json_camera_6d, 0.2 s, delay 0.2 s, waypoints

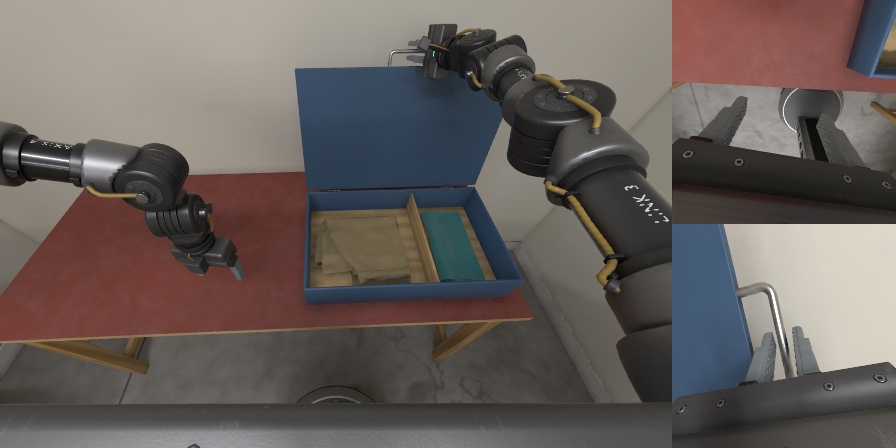R 210 -474 714, -44 -53 73, -1 -81 -59, 21. L -271 113 613, 0 62 79, 99 10 -8, 84. Base. Head 0 52. Camera 813, 0 -62 -79
{"right": {"position": [0.210, -0.474, 0.714], "rotation": [-0.896, 0.268, -0.354, -0.008, -0.808, -0.590], "gripper": 0.021}, "left": {"position": [-0.271, 0.113, 0.613], "rotation": [0.131, -0.781, 0.611, 0.991, 0.102, -0.082], "gripper": 0.084}, "base": [0.000, 0.000, 0.000], "head": [-0.002, 0.907]}

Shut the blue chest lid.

{"right": {"position": [0.207, -0.476, 0.716], "rotation": [-0.897, 0.267, -0.352, -0.009, -0.807, -0.591], "gripper": 0.017}, "left": {"position": [-0.271, 0.114, 0.613], "rotation": [0.139, -0.778, 0.612, 0.990, 0.108, -0.087], "gripper": 0.084}, "base": [0.000, 0.000, 0.000], "head": [0.002, 0.907]}
